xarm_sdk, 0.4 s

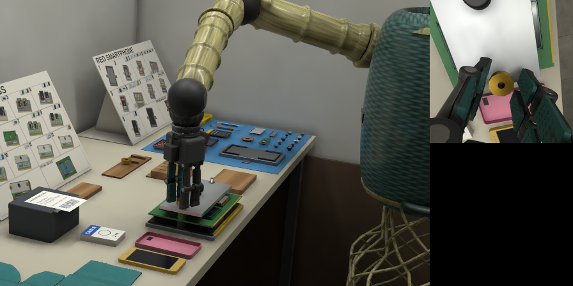R 608 362 890, -1 0 -100, -74 68 1, 36. Base. Camera 373 1862 1494, 11 -95 -30, -99 -13 7
arm.set_servo_cartesian([607.8, 362.4, 890.4, 179.5, -0.5, -132.5])
arm.set_gripper_position(274)
base.move(0.0, 0.0, 0.0)

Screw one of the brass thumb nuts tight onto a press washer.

arm.set_servo_cartesian([607.3, 362.2, 890.6, 179.5, -0.1, -83.9])
base.move(0.2, 0.0, 0.0)
